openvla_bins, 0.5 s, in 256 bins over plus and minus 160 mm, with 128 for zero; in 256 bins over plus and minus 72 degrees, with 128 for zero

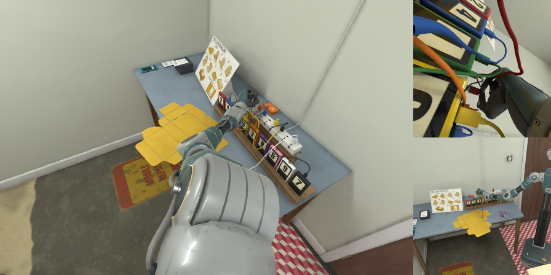R 253 -203 939, 92 -22 33, -36 -81 46, 0, tips 16 38 107, 20 51 108, 7 46 62, -11 43 56, -22 42 51. Base. Head -80 49. Camera 1590, 0 -65 -76

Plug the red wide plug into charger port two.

128 133 133 128 125 124 0 128 128 128 128 128 128 128 128 128 128 128 128 128 128 128 128 128 128 128 128
